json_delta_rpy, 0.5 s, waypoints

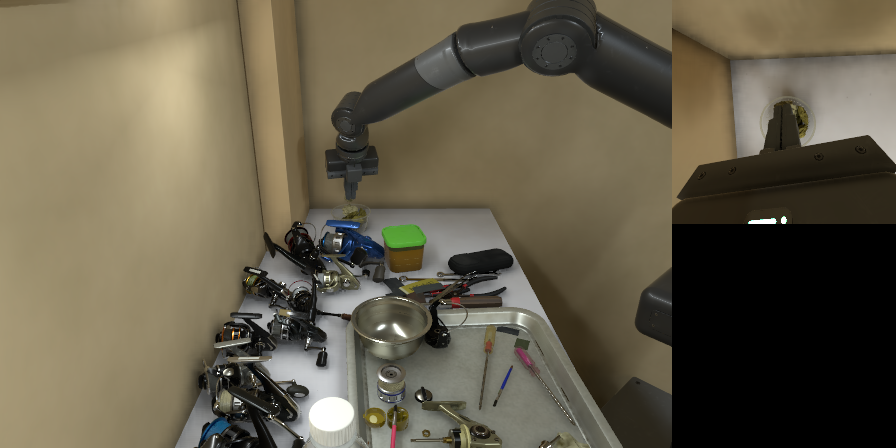R 742 315 841, 34 -22 -91, -53 -85 1, 0. Camera -125 1036 1295, 71 -56 -43, -63 -78 -5

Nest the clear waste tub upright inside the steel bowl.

{"arm": {"position": {"x": -10.7, "y": 27.0, "z": -19.6}, "rotation": {"roll": 0.9, "pitch": 1.2, "yaw": 3.5}}}
